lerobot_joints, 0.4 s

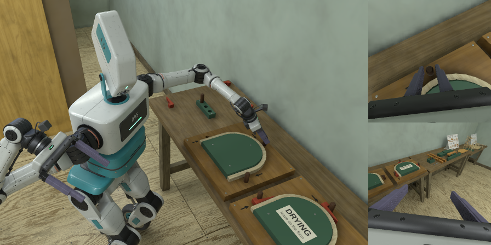R joints 113 125 -35 135 -54 89 22, 242 -387 403, 86 11 -50, 8 -99 -8, 128. L joints 87 57 -92 87 -124 69 68, 634 426 79, 50 29 -82, 49 -87 0, 33. Torso joints 301. Base. Camera 744 -891 1157, -31 72 -62, 91 41 3
{"right_j1.pos": 112.8, "right_j2.pos": 124.8, "right_j3.pos": -35.1, "right_j4.pos": 134.9, "right_j5.pos": -54.1, "right_j6.pos": 88.8, "right_j7.pos": 21.9, "right_grip.pos": 100, "left_j1.pos": 87.3, "left_j2.pos": 56.5, "left_j3.pos": -92.5, "left_j4.pos": 87.3, "left_j5.pos": -123.8, "left_j6.pos": 69.4, "left_j7.pos": 67.7, "left_grip.pos": 26, "t1.pos": 301.1, "forward.pos": 0.0, "left.pos": 0.0, "turn_left.pos": 0.0}

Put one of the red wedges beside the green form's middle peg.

{"right_j1.pos": 112.9, "right_j2.pos": 124.9, "right_j3.pos": -35.3, "right_j4.pos": 135.0, "right_j5.pos": -54.1, "right_j6.pos": 88.7, "right_j7.pos": 21.9, "right_grip.pos": 100, "left_j1.pos": 88.6, "left_j2.pos": 57.3, "left_j3.pos": -91.8, "left_j4.pos": 89.1, "left_j5.pos": -123.1, "left_j6.pos": 71.6, "left_j7.pos": 67.9, "left_grip.pos": 26, "t1.pos": 301.4, "forward.pos": -0.1, "left.pos": 0.1, "turn_left.pos": 0.0}
